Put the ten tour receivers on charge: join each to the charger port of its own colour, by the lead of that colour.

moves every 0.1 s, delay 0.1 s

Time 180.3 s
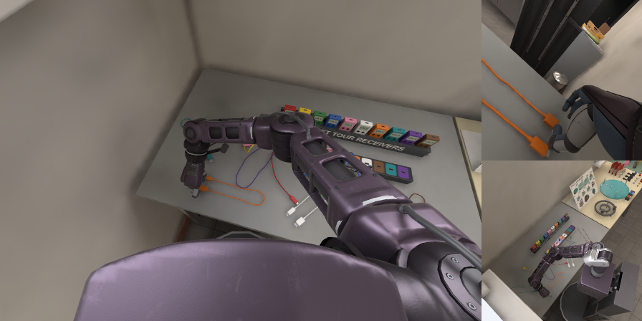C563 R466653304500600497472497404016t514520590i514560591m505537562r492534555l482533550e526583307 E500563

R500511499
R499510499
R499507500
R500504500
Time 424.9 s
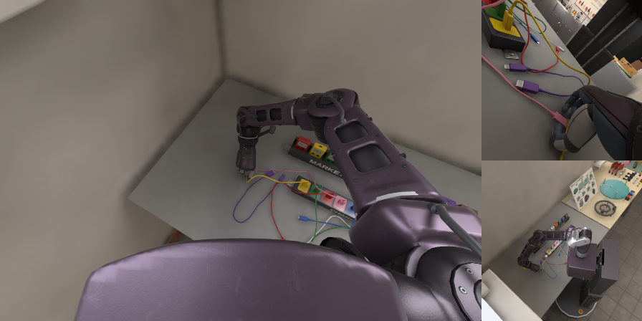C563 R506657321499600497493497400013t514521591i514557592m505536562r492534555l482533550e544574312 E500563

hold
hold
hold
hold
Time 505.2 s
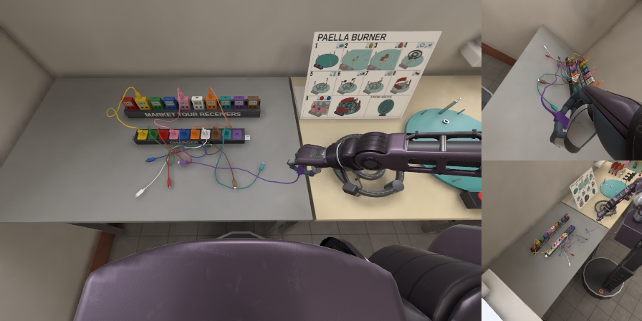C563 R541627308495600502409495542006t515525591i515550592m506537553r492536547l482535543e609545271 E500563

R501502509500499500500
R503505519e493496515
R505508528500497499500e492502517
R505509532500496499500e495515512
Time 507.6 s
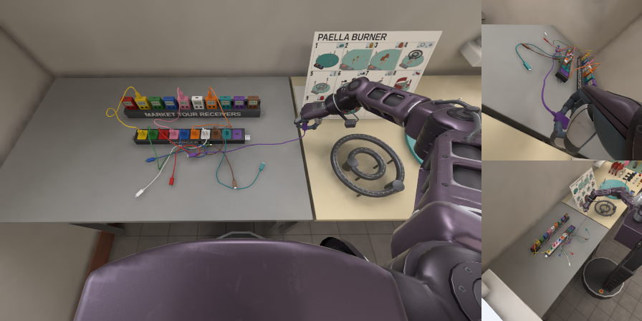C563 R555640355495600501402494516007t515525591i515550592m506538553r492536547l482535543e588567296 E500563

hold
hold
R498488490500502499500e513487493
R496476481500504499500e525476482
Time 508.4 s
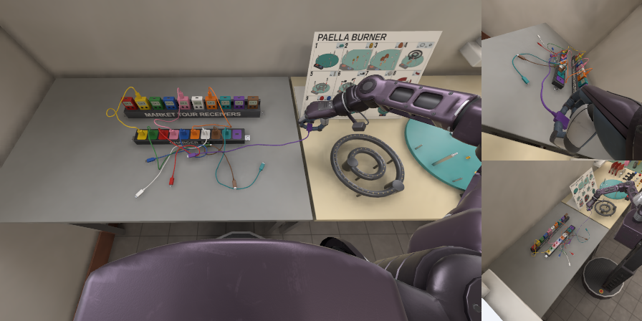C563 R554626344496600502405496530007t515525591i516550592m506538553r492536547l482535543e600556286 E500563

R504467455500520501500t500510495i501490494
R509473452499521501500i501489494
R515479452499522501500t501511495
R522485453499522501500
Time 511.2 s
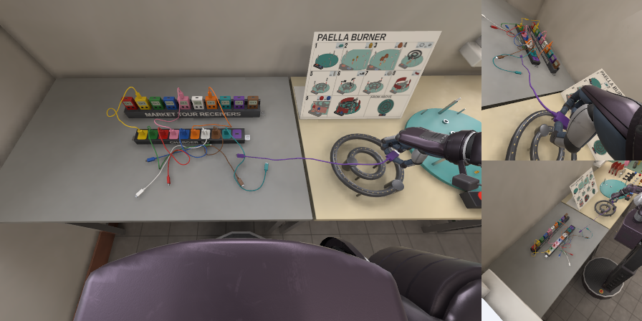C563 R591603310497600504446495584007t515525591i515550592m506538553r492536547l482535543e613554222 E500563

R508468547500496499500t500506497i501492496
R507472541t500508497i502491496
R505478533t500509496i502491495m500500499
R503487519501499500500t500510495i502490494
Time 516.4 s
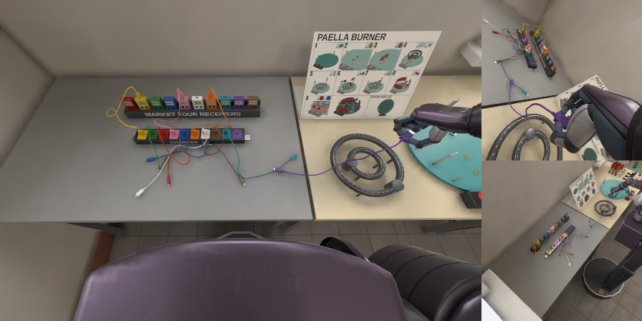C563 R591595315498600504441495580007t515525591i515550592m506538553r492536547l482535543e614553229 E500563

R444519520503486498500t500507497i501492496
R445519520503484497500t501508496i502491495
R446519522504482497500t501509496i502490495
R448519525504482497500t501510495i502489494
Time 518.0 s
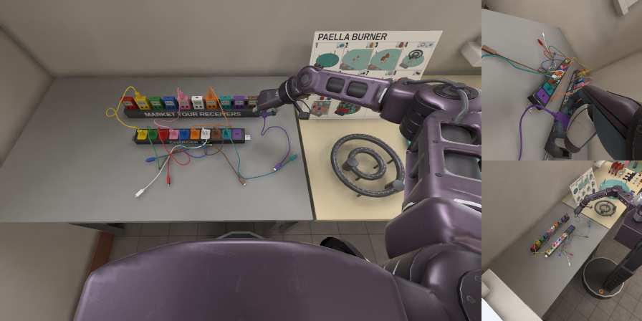C563 R516629361495597524400495500007t514525591i515550592m506538552r492536547l482535543e581562303 E500563

R458534511e455525514
R462533507e458525508
R474528504
R486520502
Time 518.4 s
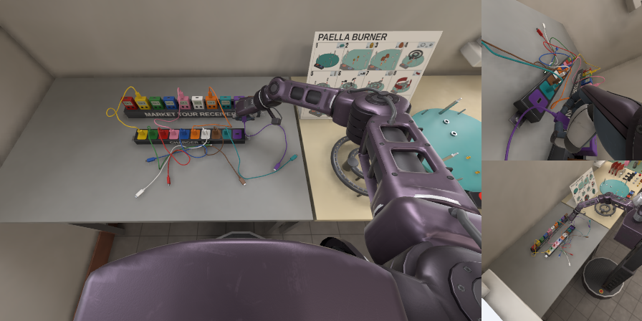C563 R499644366495597525400495498007t514525591i515550592m506538552r492536547l482535543e559574309 E500563

R496511500t501509496i502490494
R499504499t501506497i501493496
Rt501505498i501494497
hold
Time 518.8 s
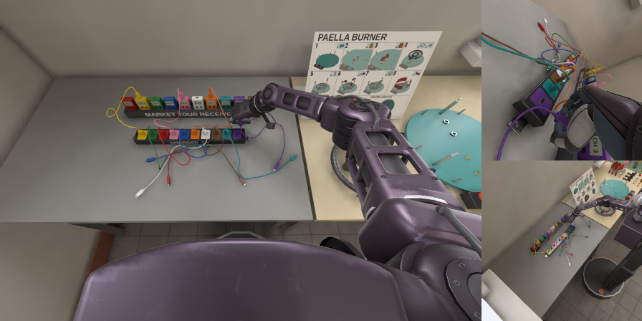C563 R498647366495597525400495498007t514525591i515550592m506538552r492536547l482535543e557577309 E500563

Rm500500501
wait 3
R500499498
hold
R499499499
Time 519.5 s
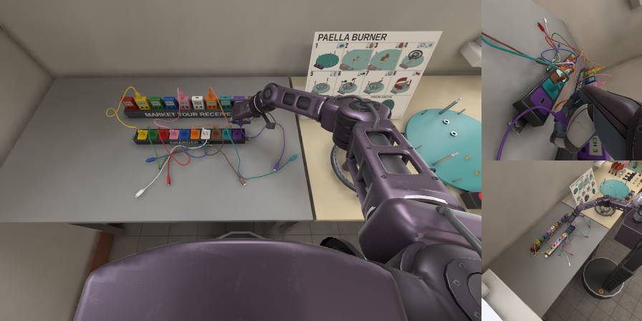C563 R498647366495597526400495498007t515525591i515550592m506538553r492536547l482535543e557577309 E500563

hold
hold
R499504498t500504498i501495497r500500501
R499508497t500503499m500499501l500500501
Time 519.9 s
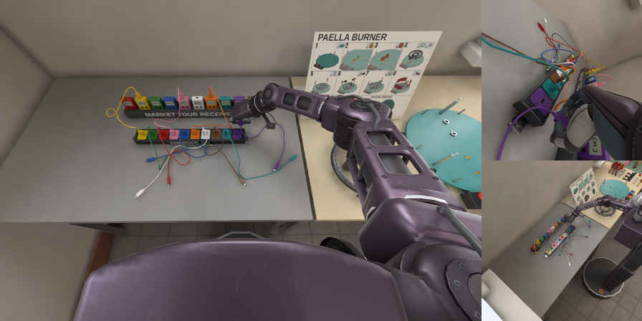C563 R498647366495597526400495499007t515525591i515550592m506538553r492536547l482535543e557577309 E500563

R499509498i501496498m500499502r500499502l501499502
R499507499m500499503
R499506500r500499502
R498506501l500500501
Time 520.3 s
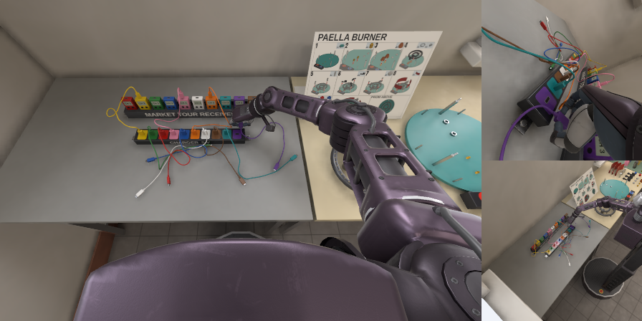C563 R498650366495597526400495499006t514525591i515550592m506537555r492535549l482534545e556579308 E500563

R499506501
R499505499
R499505498
R499504498
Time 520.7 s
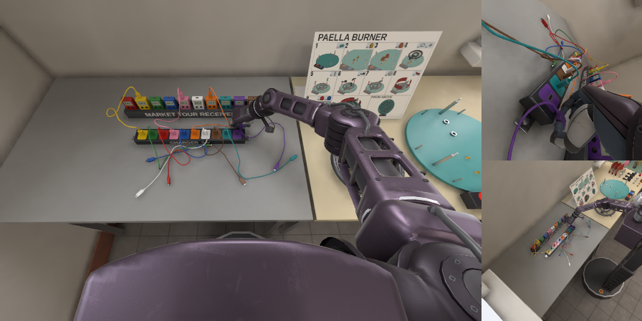C563 R498652367495597526400495499006t514525591i515550592m506537556r492535550l482534546e554581308 E500563

R499503498
R499502498
R499501497
Ri501495498
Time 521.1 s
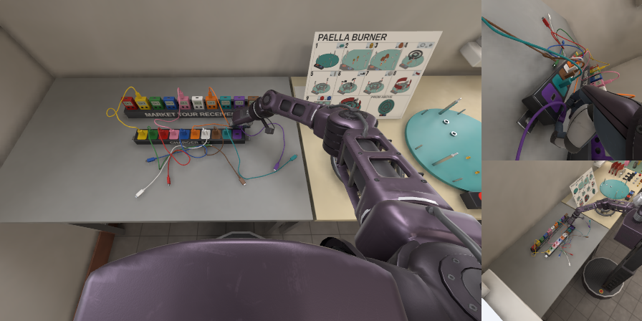C563 R498654366495597526400495499006t514525591i515550592m506537556r492535550l482534546e553582308 E500563

Rt501504498
hold
Rm500500499r500500499
Rl500500499
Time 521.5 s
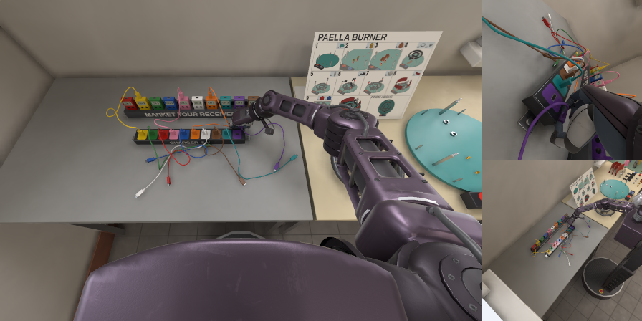C563 R498654366495597526400495499006t514525591i515550592m506537556r492535550l482534546e554582307 E500563

hold
R499494499t501506497i501492496
R499483500499499500500t501509496i501490495m500500499r499501499
R499474497493499500500i502490495m500501498l500501499
R500473488484500500500t501507497i502492496r500501498e503479509
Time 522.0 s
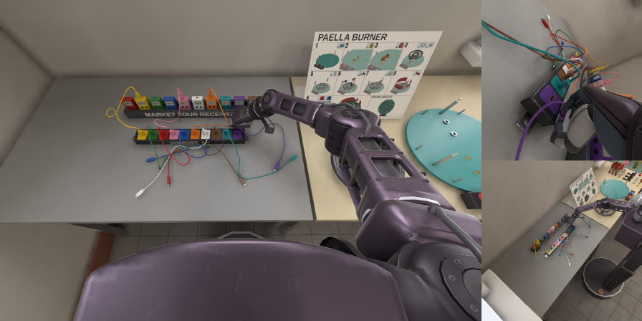C563 R498650366495597524400495498006t514525591i515550592m506537555r491535549l482534545e556578309 E500563

R499480477476500500500t501504498i501494497l500501499
R499489468471500499500
R498497463470500499500t501506498i501493497
R499502461473500500500t500507497i501492496
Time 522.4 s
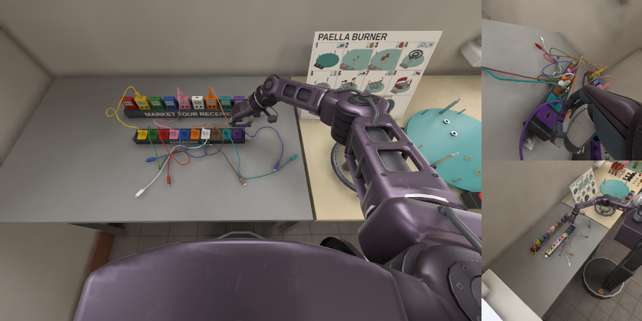C563 R498643358495600497400495500007t515525591i515550592m506538554r492536548l481535544e555574311 E500563

R499508468480500500500t500508497m500500499
R499515481t500509496i501491495l500500499
R499516493t501508497i502492496
R499510501501500500500t500505498i501494497
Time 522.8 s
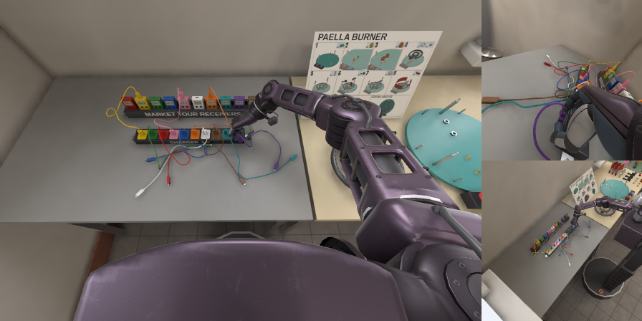C563 R498646345495595469400495501007t514525591i515550592m506538553r492536547l481535543e553578310 E500563

R499503506505500500500t501505498m500500501l501500500
R499497508512500500500r500500501l501499501
R499495509517500499500e520488501
R500495508519500500500e522487500
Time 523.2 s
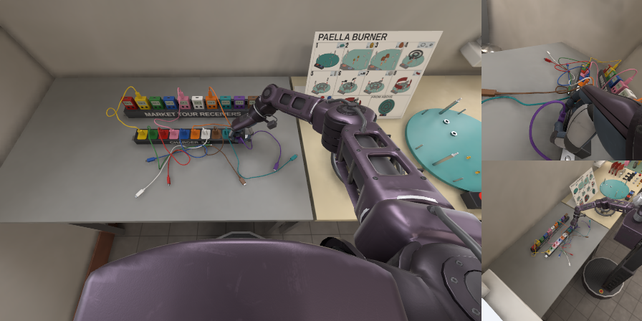C563 R498649347495597476400495501007t515525591i515550592m506538553r492536548l482535543e553579309 E500563

R499497507519500500500
R499499505518500500500
R499499503513500500500
R499499502507500500500
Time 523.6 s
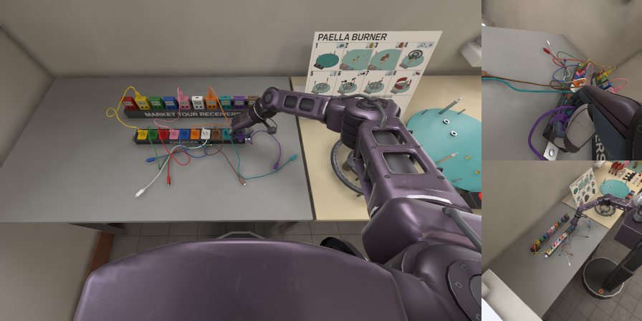C563 R498648351495600501400495499007t515524591i515550592m506538554r492536548l482534544e561575309 E500563

R499499500
R499498497m500499501
R499495497499500500500t499506497i501493497
R499491498497500500500t499505498i501494498
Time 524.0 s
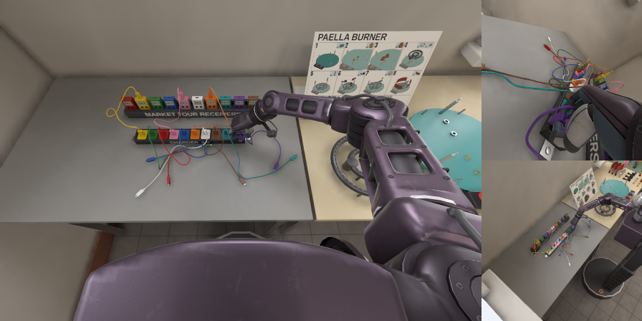C563 R498648351495600507400495499006t516524591i515550592m506538554r492536548l482534544e563574308 E500563

R499491499497500500500
R499494499498500500500i501494497
hold
hold
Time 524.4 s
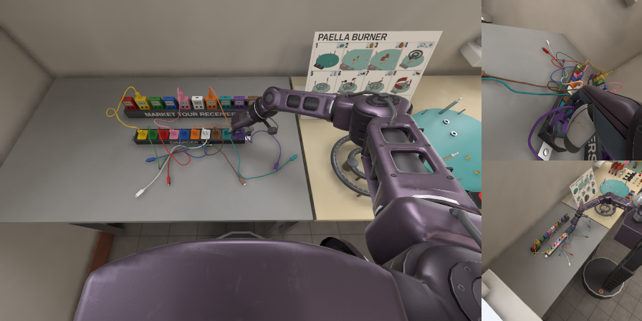C563 R498645351495600504400495499006t515525591i515550593m506537555r492536548l482534544e563573309 E500563

hold
R494494510498500500500t501508497i502492496l500500501
R489489519496500500500t501511495i502489494m500500499
R488492519m500501499r500500499l500501500
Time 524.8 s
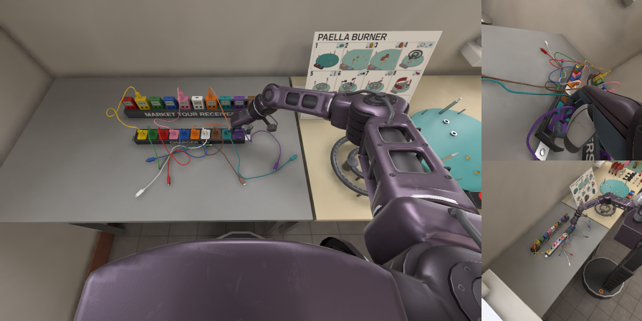C563 R496643353495600502400495500006t515525591i515550593m506537555r492536548l482534544e562573309 E500563

R492499512l500501499
R497502505m500501499
Rl500500499
Rm500500499
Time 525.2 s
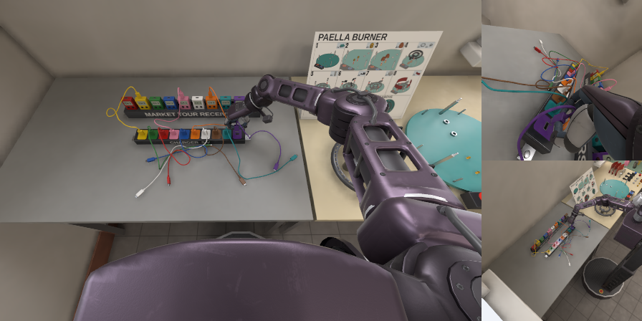C563 R494643358495600500400495499007t515525591i515550593m506538554r492536548l482535543e554574311 E500563

R499500499
hold
hold
R500504498506499505500
R501508498511499509500
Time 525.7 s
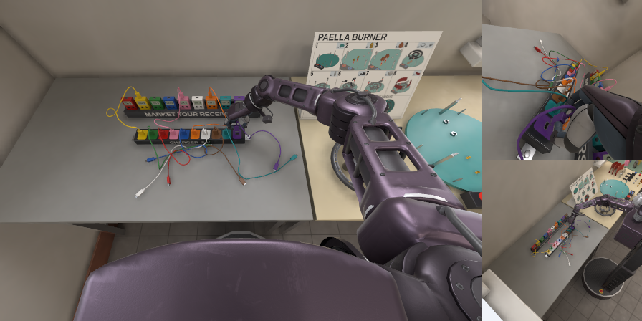C563 R494643358494600500400494499006t515525591i515550593m506538553r492536547l482535543e554574311 E500563

R502508498509499507500
R501506499
R499504499
R498503499
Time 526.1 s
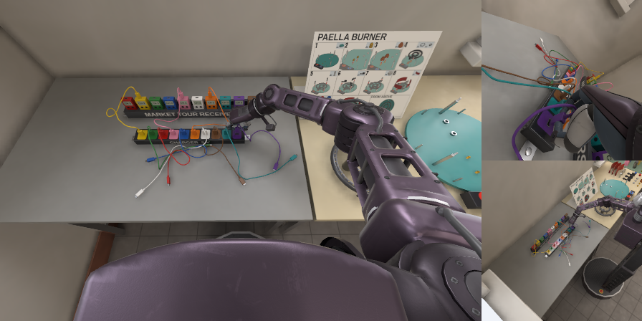C563 R494646358487599510401487497006t515525591i515550593m506538553r492536547l482535543e558578308 E500563

R499502500
R500502500
R500502500500498500500t501512494i503488493
R500502500500497500500t501514494i503486492
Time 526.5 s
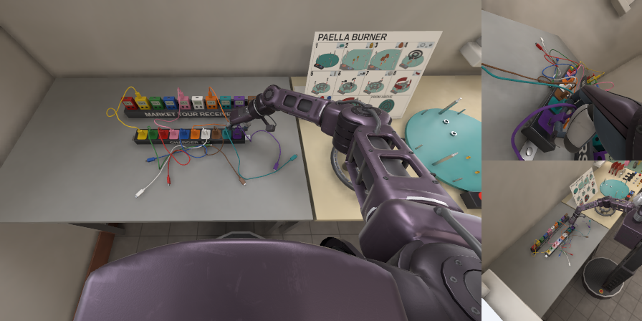C563 R495647358486599510401487497006t515525591i516550593m506538553r492536547l482535543e558579308 E500563

R500501498500499500500t501516492i502484490
R500501496500502500500t502517491i501483489
R498501497500504500500t502519490i503481487
R497501498500504500500t503521488i504479485e503496501
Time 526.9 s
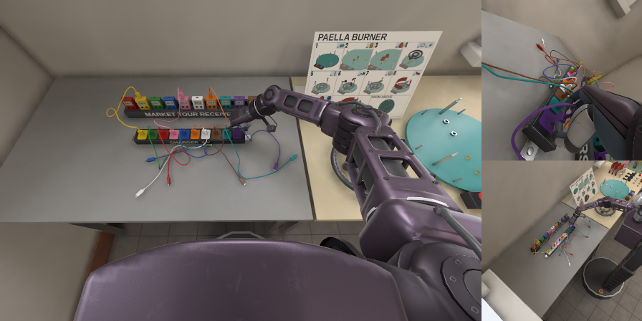C563 R495647358486599510401486497006t514525591i516550593m506538553r492536547l482535543e558579308 E500563

R496502500500501500500
R497502501500498500500
R498502501
R499502501
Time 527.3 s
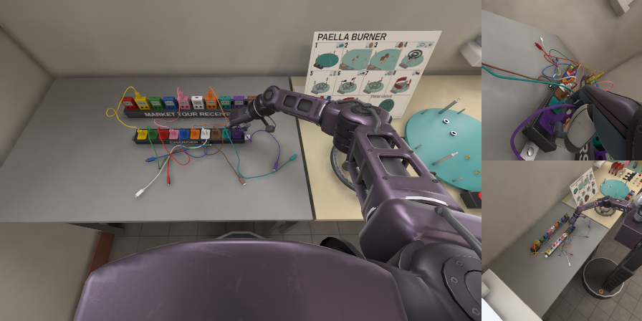C563 R494647358486598510401486498006t514525591i515550593m506538553r492536547l482535543e558579308 E500563

R499503500
hold
R498504499
hold
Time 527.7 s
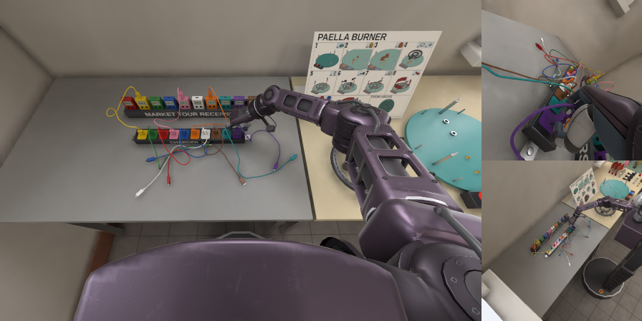C563 R494647358486598510401486497006t514525591i515550593m506538553r492536547l482535543e558579308 E500563

hold
R498503499
R498501499
hold
R498500500
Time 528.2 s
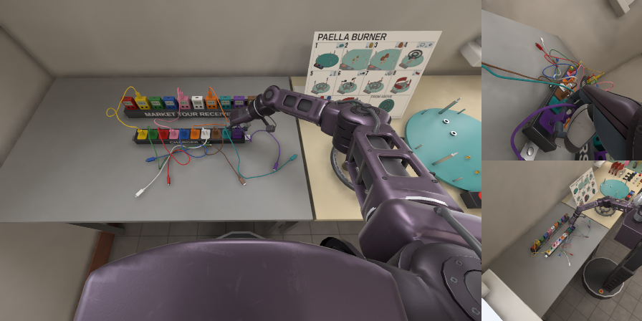C563 R494647358486598510401486497006t514525591i515550593m506538553r492536547l482535543e558579308 E500563

R498500501500497499500
R497500502500495499500
R497500502501498500500
R496500501501504500500
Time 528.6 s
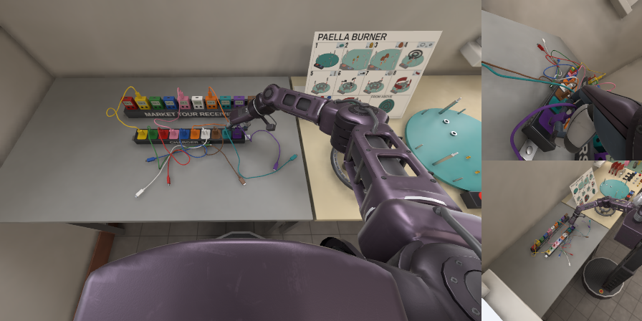C563 R494647358486599509401487494006t515525591i515550593m506538553r492536547l482535543e556579309 E500563

R496500499500507500500
R496500498500507500500
R497500497500502501500
R497501496500496501500
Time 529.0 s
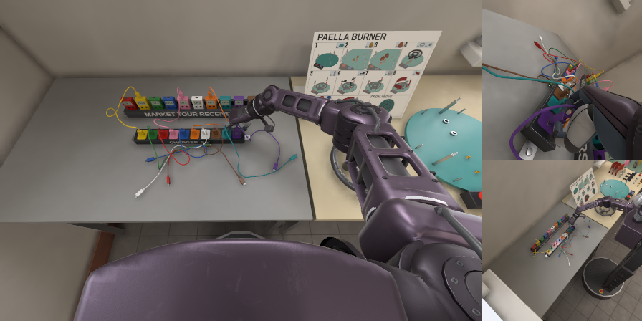C563 R494647358487599511401487500006t514525591i515549593m506538553r492536547l482535543e558578308 E500563

R498501497500493501500
R499501497500493500500
R499500498500498500500
R500501498500503500500
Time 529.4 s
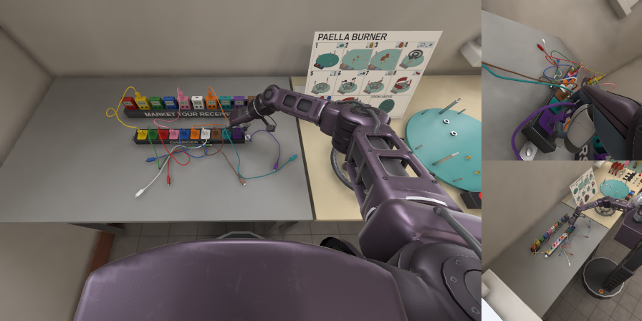C563 R494647358486598510401486494006t514525591i515550593m506538553r492536547l482535543e557579308 E500563

R500501500500507500500
R500501501500507500500
R500501502500502500500
R499501502500497499500
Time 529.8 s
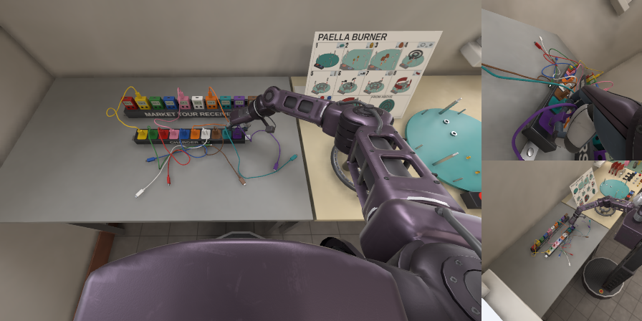C563 R495647358486598511401486500006t514525591i515550593m506538553r492536547l482535543e559579308 E500563

R498501501500493499500
R497500500500493500500
R498500499500498500500
R498501497500503500500
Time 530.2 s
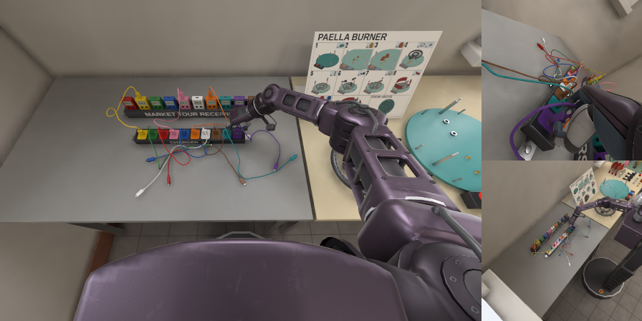C563 R494647359486599510401487494006t515525591i515550593m506538553r492536547l482535543e556580308 E500563

R498501497500504500500
R499502497
R499503498
R499504498
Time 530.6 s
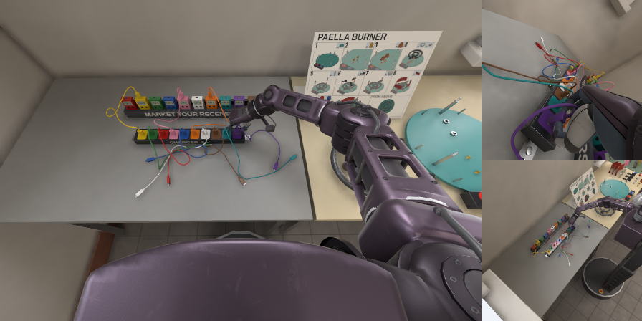C563 R494647358486599510401487497006t514525591i515550593m506538553r492536547l482535543e558579308 E500563

hold
R498505498
hold
hold
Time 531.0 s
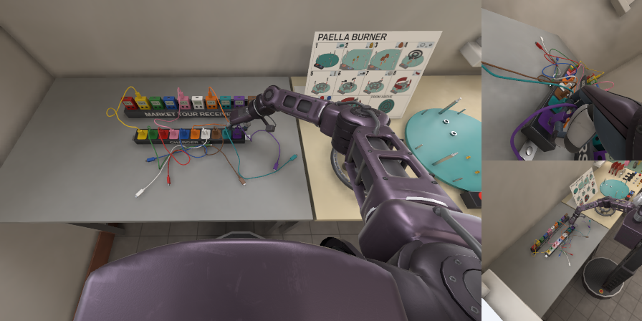C563 R494647359486598510401486498006t514525591i515550593m506538553r492536547l482535543e557580308 E500563

R499504497t504524485i506477481
R499503496t504527482i506474478
Rt504528481i507474477
R499503496
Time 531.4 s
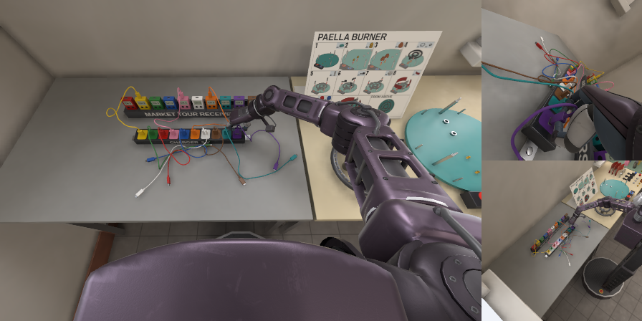C563 R494647358486598511401486498006t514525591i515550593m506538553r492536547l482535543e558580308 E500563

hold
R498504496
R498505498500501500500
R499506499500502500500
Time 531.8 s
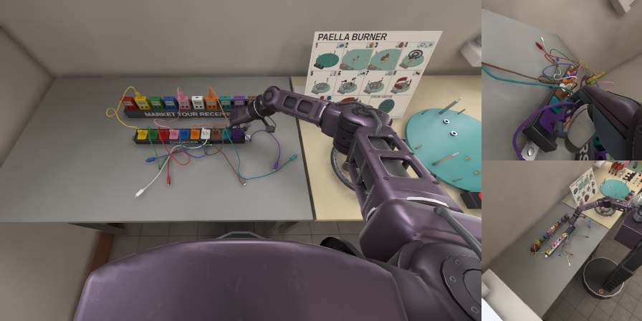C563 R494647358486599511401487498005t513526591i515551593m506538553r492536547l482535543e558580308 E500563

R499506498500501500500
R499507497499498500500
R499507498499496500500
R499507498499495499500
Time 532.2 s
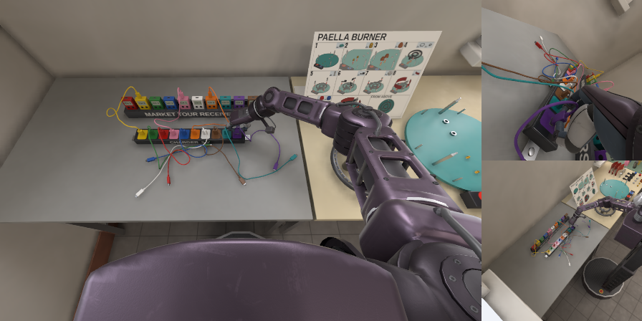C563 R494647358486598511401486499005t513527590i515551593m506538553r492536547l482535543e558580308 E500563

R498508497500498499500e496501501
R498508496500502500500
R498507497500504500500
R498506498
